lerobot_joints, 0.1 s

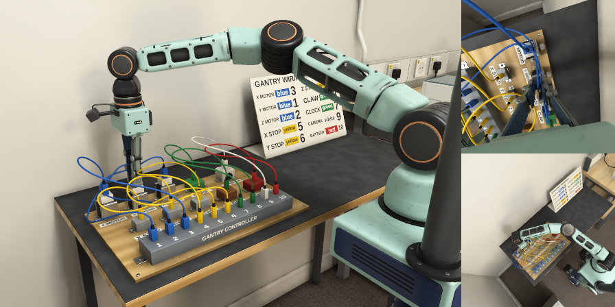R joints -6 67 65 60 -57 81 -32, 568 356 95, 0 2 -100, 100 2 0, 16. Torso joints 307. Base. Camera -309 676 514, 76 -53 -37, -58 -82 -1
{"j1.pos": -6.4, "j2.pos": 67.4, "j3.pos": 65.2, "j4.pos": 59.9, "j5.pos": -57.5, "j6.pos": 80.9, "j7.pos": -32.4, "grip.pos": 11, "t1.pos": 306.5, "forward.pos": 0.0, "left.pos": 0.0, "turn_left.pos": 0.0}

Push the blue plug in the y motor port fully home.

{"j1.pos": -6.2, "j2.pos": 67.1, "j3.pos": 65.1, "j4.pos": 60.4, "j5.pos": -57.4, "j6.pos": 80.7, "j7.pos": -32.2, "grip.pos": 20, "t1.pos": 306.2, "forward.pos": 0.0, "left.pos": 0.1, "turn_left.pos": 0.0}
